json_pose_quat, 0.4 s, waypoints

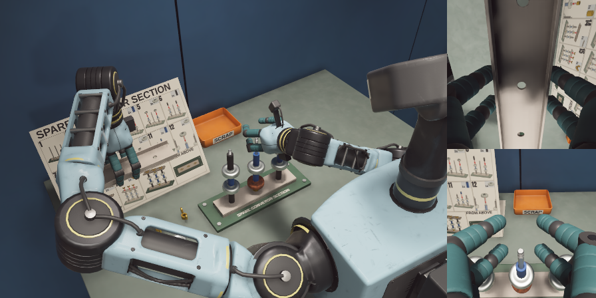R 496 22 241, 90 7 -44, 8 -100 0, 30, tips 19 -23 131, 19 23 131, -19 23 131, -19 -23 131. L 495 364 276, 0 0 -100, 100 9 0, 50, tips 18 33 131, 19 -33 131, -19 -33 131, -19 33 131. Base. Camera -214 439 941, 67 -30 -68, -44 -90 -4
{"right": {"position": [0.496, 0.022, 0.241], "rotation": [0.021, -0.848, -0.033, -0.529], "gripper": 0.030, "thumb": [0.019, -0.023, 0.131], "index": [0.019, 0.023, 0.131], "middle": [-0.019, 0.023, 0.131], "ring": [-0.019, -0.023, 0.131]}, "left": {"position": [0.495, 0.364, 0.276], "rotation": [0.000, -0.674, -0.739, 0.001], "gripper": 0.050, "thumb": [0.018, 0.033, 0.131], "index": [0.019, -0.033, 0.131], "middle": [-0.019, -0.033, 0.131], "ring": [-0.019, 0.033, 0.131]}, "base": [0.000, 0.000, 0.000]}

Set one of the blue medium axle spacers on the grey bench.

{"right": {"position": [0.497, 0.022, 0.172], "rotation": [0.024, -0.848, -0.035, -0.529], "ring": [-0.019, -0.024, 0.131]}, "left": {"position": [0.494, 0.364, 0.278], "rotation": [0.001, -0.674, -0.739, 0.000], "gripper": 0.035, "thumb": [0.018, 0.014, 0.127], "index": [0.019, -0.002, 0.121], "middle": [-0.019, -0.001, 0.120], "ring": [-0.019, 0.004, 0.123]}}
